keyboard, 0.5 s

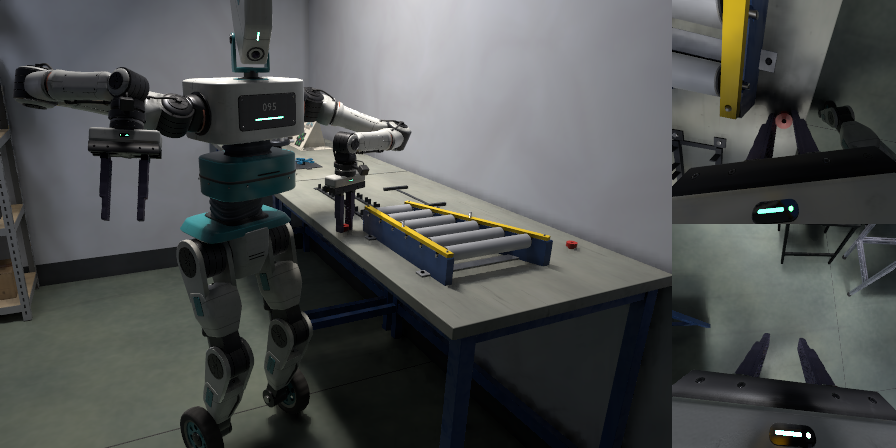R -409 306 950, 2 91 -42, -98 -7 -19, 52. L 32 508 1486, 0 100 1, -71 1 -70, 29. Base. Camera 523, 0 32 95, 100 -1 0

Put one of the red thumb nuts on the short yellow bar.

L> d17 r62 s21 q11 x11
